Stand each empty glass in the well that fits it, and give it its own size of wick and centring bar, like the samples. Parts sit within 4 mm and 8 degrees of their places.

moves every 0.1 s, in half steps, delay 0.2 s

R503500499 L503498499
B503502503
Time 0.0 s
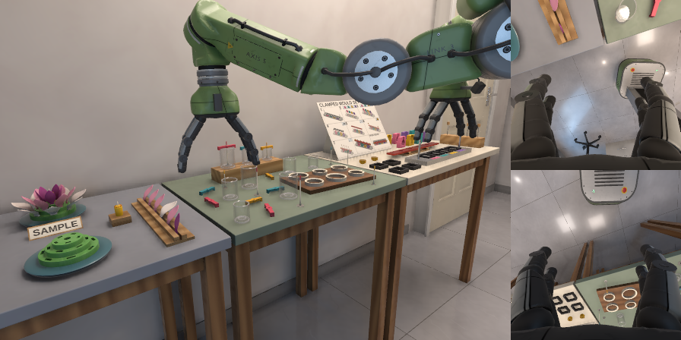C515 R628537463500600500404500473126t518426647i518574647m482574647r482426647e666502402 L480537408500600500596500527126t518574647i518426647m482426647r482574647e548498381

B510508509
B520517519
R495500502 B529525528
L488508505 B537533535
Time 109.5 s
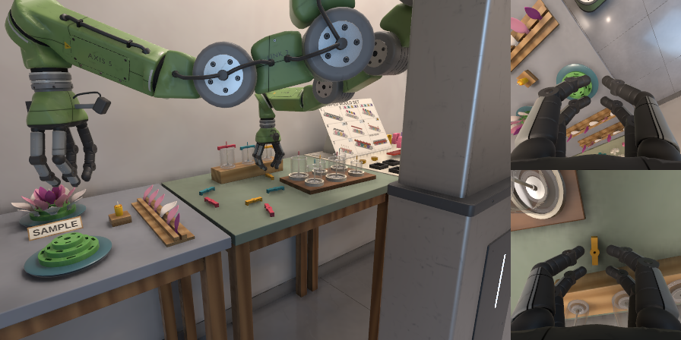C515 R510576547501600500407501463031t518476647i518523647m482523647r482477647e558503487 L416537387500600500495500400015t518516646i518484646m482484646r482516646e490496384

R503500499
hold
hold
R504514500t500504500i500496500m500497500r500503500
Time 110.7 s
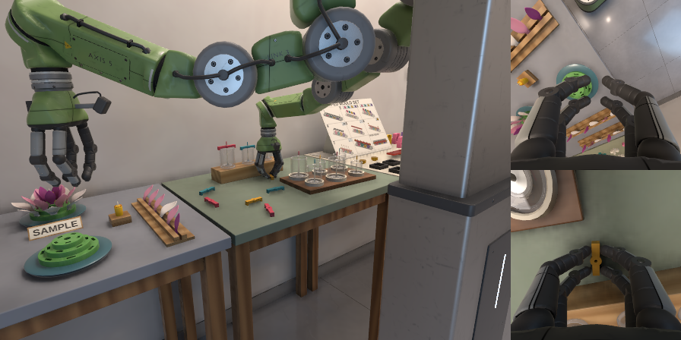C515 R511584547500600500407500463011t518487647i518514647m482514647r482485647e558503488 L416537387500600500495500400015t518516646i518484646m482484646r482516646e490496384

Rt500506498i500491497m500493497r500506498
Rt500511495i500486494m500488494r500511495
Rt500513494i500482492m500484493r500515493
hold
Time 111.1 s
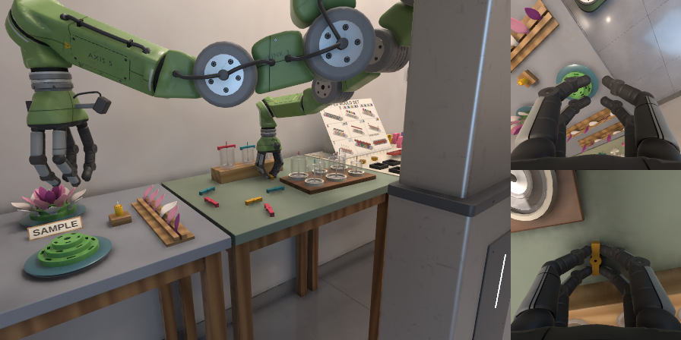C515 R511584547500600500407500463009t518488647i518513647m482512647r482487647e558503488 L416537387500600500495500400015t518516646i518484646m482484646r482516646e490496384

hold
R503476499502494501500i500483493
R505454498502486501500
R510438499500476500500
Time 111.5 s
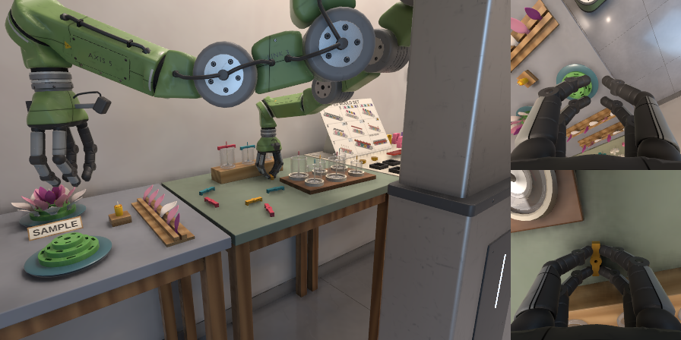C515 R511584547500600500407500463007t518489647i518512647m482511647r482488646e558503488 L416537387500600500495500400015t518516646i518484646m482484646r482516646e490496384

R516432495498468499500
R525430496500464500500
R535434494500462500500
R545442493498462499500
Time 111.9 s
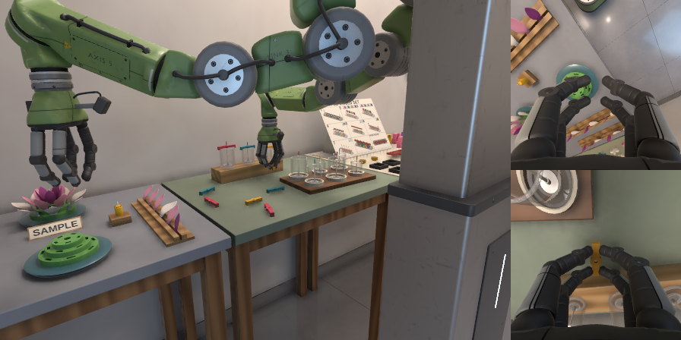C515 R512572547500600500414500449007t518489647i518512647m482511647r482488646e560504486 L416537387500600500495500400015t518516646i518484646m482484646r482516646e490496384

R554450493498462499500
R564460492498462499500
R569470490500462500500
R572480490501462498500
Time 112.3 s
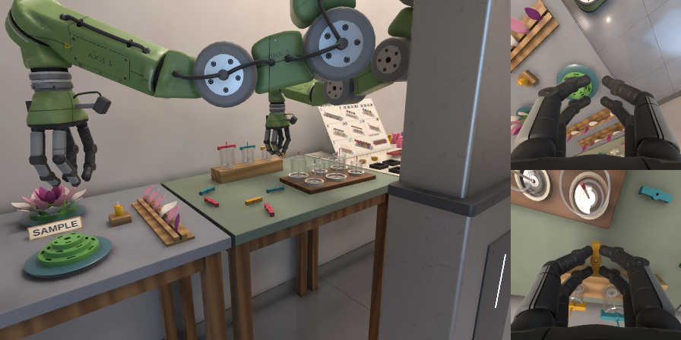C515 R519561546499600500429500430007t518489647i518512647m482511647r482488646e566504482 L416537387500600500495500400015t518516646i518484646m482484646r482516646e490496384

R574488491499462497500
R574494491498462499500
R577498490498462499500
R575502489499462497500
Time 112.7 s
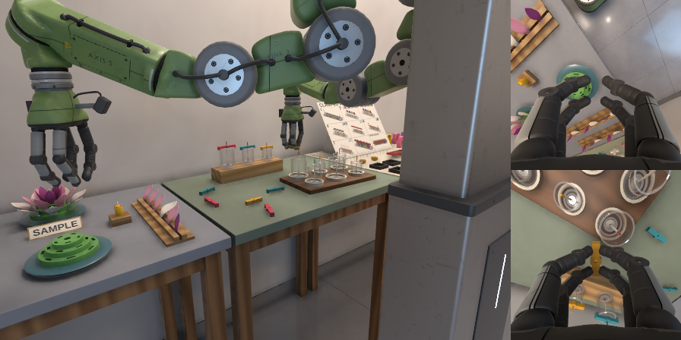C515 R535555543499600501454500411007t518489647i518512647m482511647r482488646e574505477 L416537387500600500495500400015t518516646i518484646m482484646r482516646e490496384

R575504489501462498500
R575504489500462500500
R575504489500462500500
R574504491500462500500
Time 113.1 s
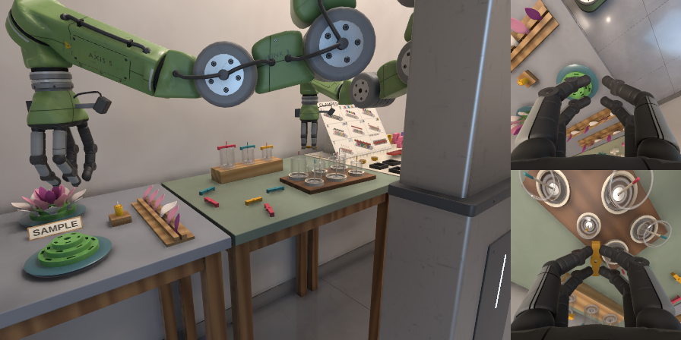C515 R551555541499600501480500402007t518489647i518512647m482511647r482488646e582506471 L416537387500600500495500400015t518516646i518484646m482484646r482516646e490496384

R574504491501462498500
R575504489499464497500
R573504488499464497500
R573504488500462500500
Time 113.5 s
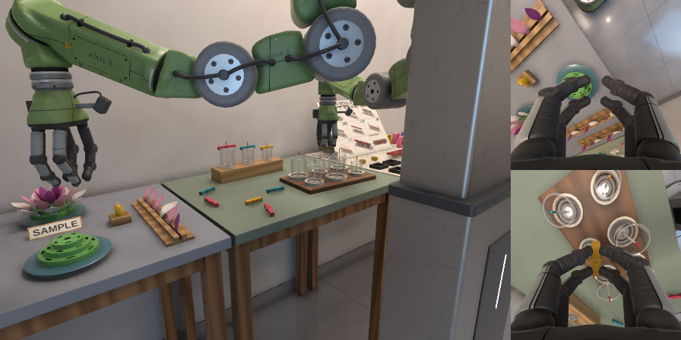C515 R566556539499600501508501400007t518489647i518512647m482511647r482488646e589507465 L416537387500600500495500400015t518516646i518484646m482484646r482516646e490496384

R572504490500462500500
R569506490500464500500
R562508491501468498500
R545512493501478498500
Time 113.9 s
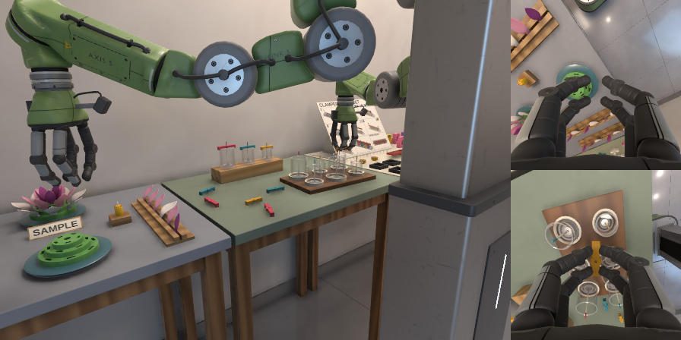C515 R581557536499600500534501406007t518489647i518512647m482511647r482488646e593506461 L416537387500600500495500400015t518516646i518484646m482484646r482516646e490496384

R528512495500488500500
R513508498500494500500
R505504498
hold
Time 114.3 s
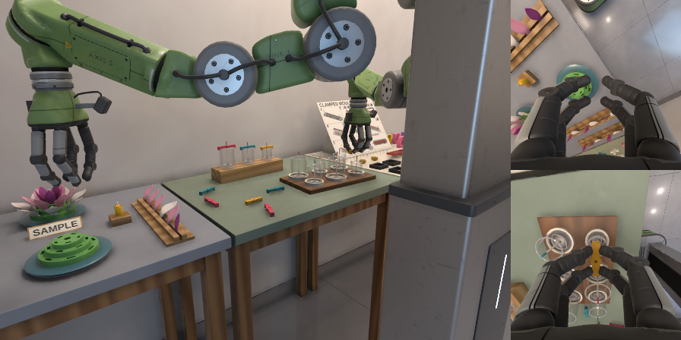C515 R591559535499600501549501413007t518489647i518512647m482511647r482488646e596506458 L416537387500600500495500400015t518516646i518484646m482484646r482516646e490496384

hold
hold
R503508499499500497500
R504518500
R504524500
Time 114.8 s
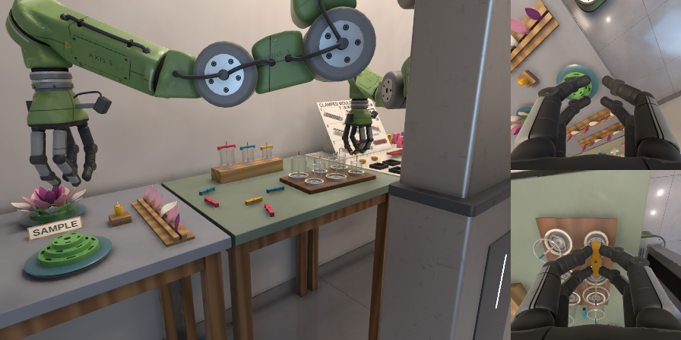C515 R592560535499600501551501414007t518489647i518512647m482511647r482488646e596506458 L416537387500600500495500400015t518516646i518484646m482484646r482516646e490496384

R503524499
R501524498
R503522499
R503514499
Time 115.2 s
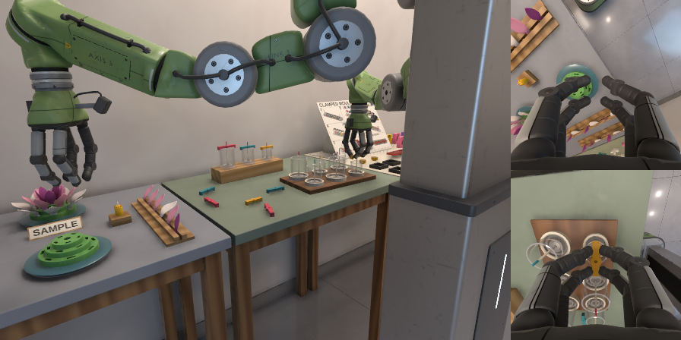C515 R592565535501600500551500414007t518489647i518512647m482511647r482488646e596508458 L416537387500600500495500400015t518516646i518484646m482484646r482516646e490496384

hold
hold
hold
hold
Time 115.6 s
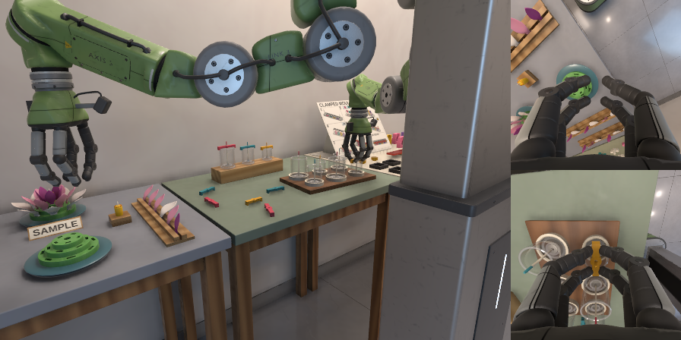C515 R592568535501600500551500414007t518489647i518512647m482511647r482488646e596509458 L416537387500600500495500400015t518516646i518484646m482484646r482516646e490496384

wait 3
R501500498t500507498i500489496m500491497r500509497
Rt500501500i500498500m500498500r500502500
Rt500499500i500501500m500501500r500499500
R501502498t500499500i500501500m500501500r500499500
Rt500499499i500502499m500502499r500498499
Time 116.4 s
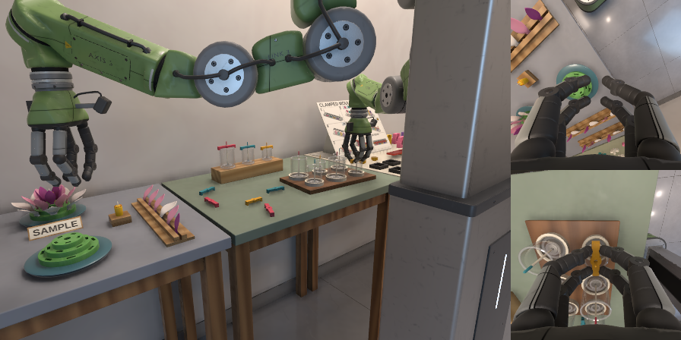C515 R592568535501600500551500414009t518488647i518513647m482512647r482487647e596509458 L416537387500600500495500400015t518516646i518484646m482484646r482516646e490496384

Rt500498499i500503499m500503499r500498499
R503500499t500492500i500508500m500508500r500493500
R503494499t500487500i500512500m500510500r500490500
R501474498t500488499i500509500r500493500
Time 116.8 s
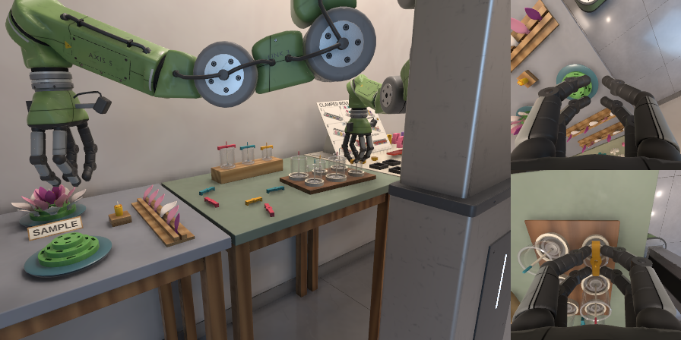C515 R592568535501600500551500414013t518486646i518515646m482514646r482485646e596509458 L416537387500600500495500400015t518516646i518484646m482484646r482516646e490496384

R499454497t500496500i500504500
R494440494500494500500t500501500
R483438486500488500500i500499500
R457444470500480500500
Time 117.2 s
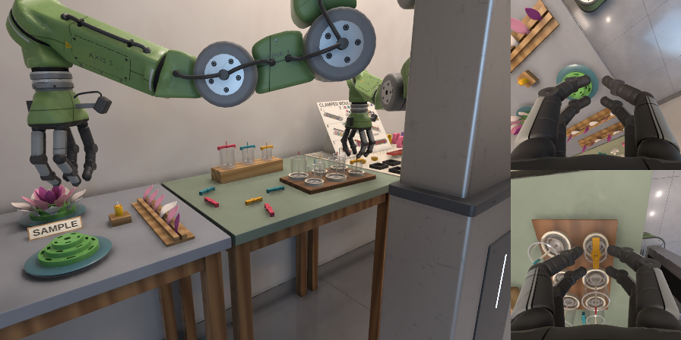C515 R592562535500600500551500414034t518474646i518524647m482523646r482477646e596508458 L416537387500600500495500400015t518516646i518484646m482484646r482516646e490496384

R435458452500474500500
R421476440498470499500
R415490435497468501500
R410502432499468502500
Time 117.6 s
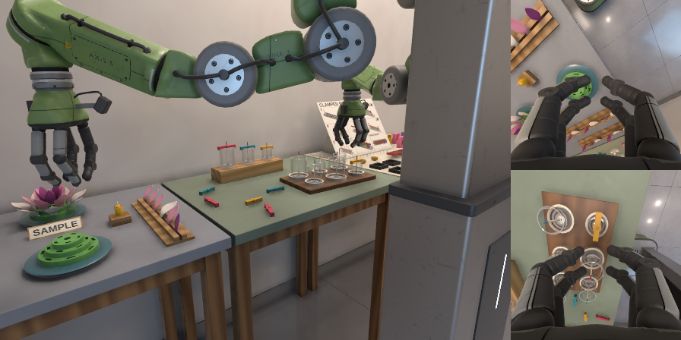C515 R581551528501600501564500423032t518476646i518524647m482523646r482477646e594503454 L416537387500600500495500400015t518516646i518484646m482484646r482516646e490496384

R413510431499468502500
R414516429499468502500
R503500499500500500500
hold
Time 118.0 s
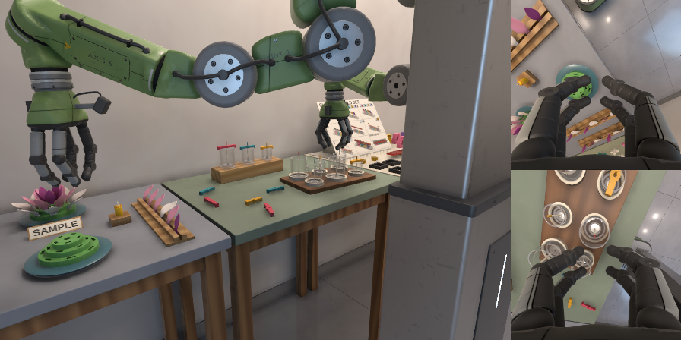C515 R566551517501600502577500437032t518476646i518524647m482523646r482477646e594503446 L416537387500600500495500400015t518516646i518484646m482484646r482516646e490496384

hold
hold
hold
R494498519
R482500536
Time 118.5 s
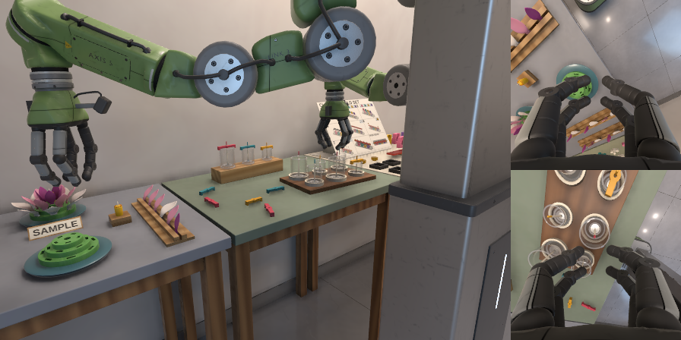C515 R566551517501600501577500437032t518476646i518524647m482523646r482477646e594503446 L416537387500600499495499400015t518516646i518484646m482484646r482516646e490496384

R460504523500494500500
R441512495500488500500
R421516474500480500500
R404518463501474503500
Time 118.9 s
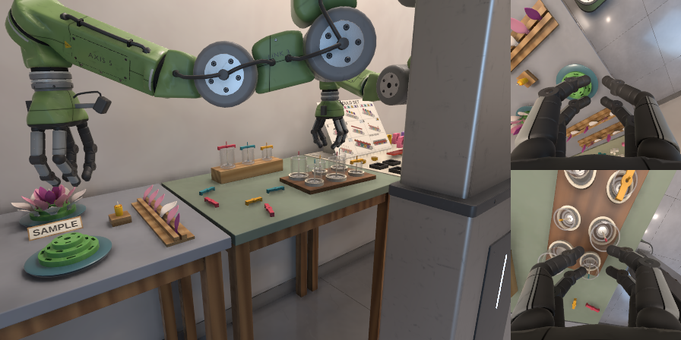C515 R561552521501600501578500438032t518476646i518524647m482524646r482477646e591503451 L416537387500600500495500400015t518516646i518484646m482484646r482516646e490496384

R398520457501470503500
R399522451499468502500
R406524443499468502500
R411524434501466503500
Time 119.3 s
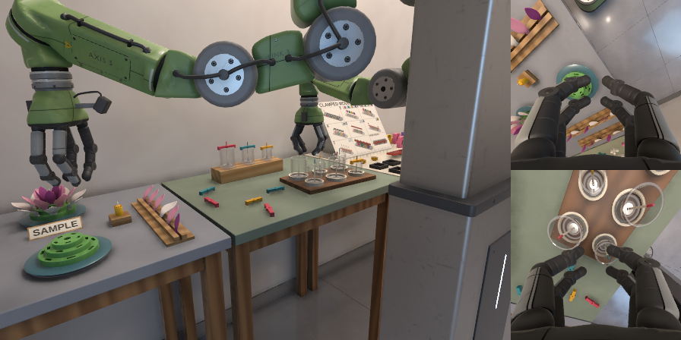C515 R542556515501600501588499452032t518476646i518524647m482524646r482477646e586505453 L416537387500600500495500400015t518516646i518484646m482484646r482516646e490496384

R420524421499466502500
R432524412498466503500
R444524403498466503500
R456526398499468502500
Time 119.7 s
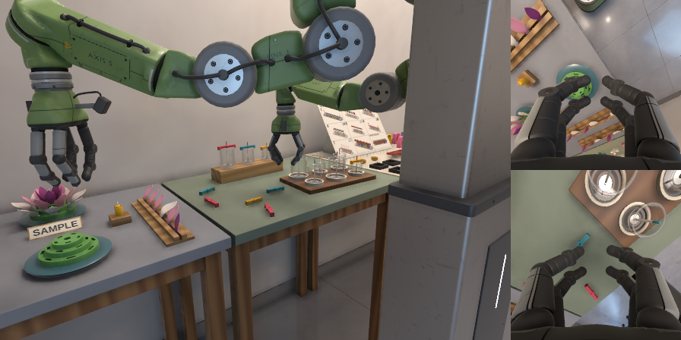C515 R522561502501600501597499475032t518476646i518524647m482523646r482477646e580507452 L416537387500600499495499400015t518516646i518484646m482484646r482516646e490496384

R464528396499468502500
R471532395499468502500
R479536402499472502500
R485538412497474501500
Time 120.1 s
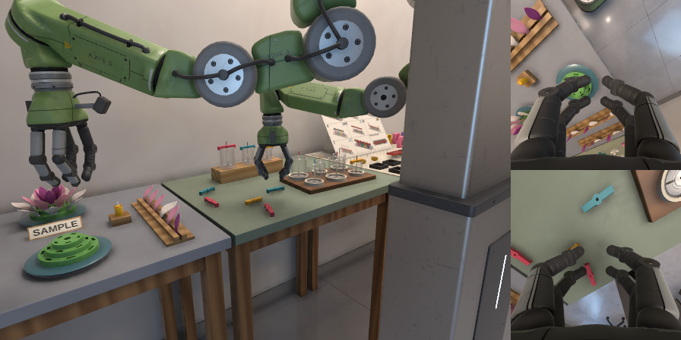C515 R512566484501600501600499496032t518476646i518524647m482523646r482477646e580510446 L416537387500600500495500400015t518516646i518484646m482484646r482516646e490496384

R490538440497482501500
R496536466499488502500
R502522488
hold
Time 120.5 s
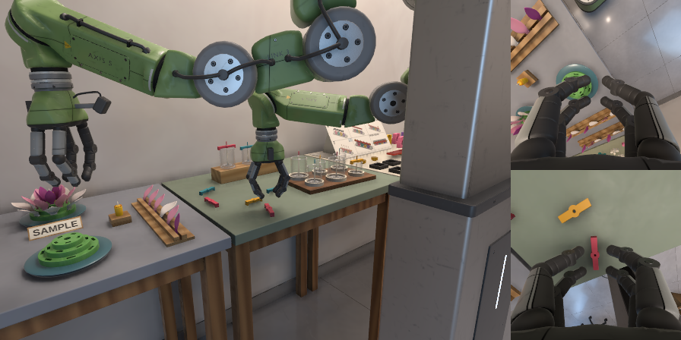C515 R507575463501600501598499517032t518476646i518524647m482523646r482477646e581513443 L416537387500600500495500400015t518516646i518484646m482484646r482516646e490496384

hold
hold
hold
R503514502497500501500t500505500i500495500m500495500r500504500
